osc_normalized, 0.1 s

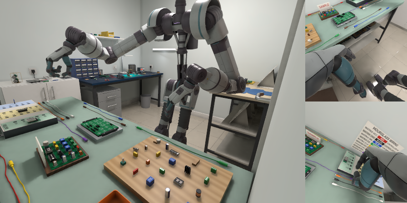R 750 -241 235, 0 0 -100, 100 0 0, 1, tips 25 42 132, 27 73 134, 8 54 92. L 256 187 50, -40 -26 -88, -91 25 34, 119, tips 21 14 152, 30 -130 154, 6 -130 154. Base. Camera 987 709 376, -68 -67 -31, -71 71 2

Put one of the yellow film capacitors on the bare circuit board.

[0.000, 0.000, 0.000, 0.000, 0.000, 0.000, 0.95, 0.000, 0.000, 0.000, 0.000, 0.000, 0.000, 0.000, 0.000, 0.000, 0.000, 0.000, 0.000, 0.000, 0.000, 0.000, -1.00, 0.000, 0.000, 0.000, 0.000, 0.000, 0.000, 0.000, 0.000, 0.000, 0.000, 0.001, 0.003]
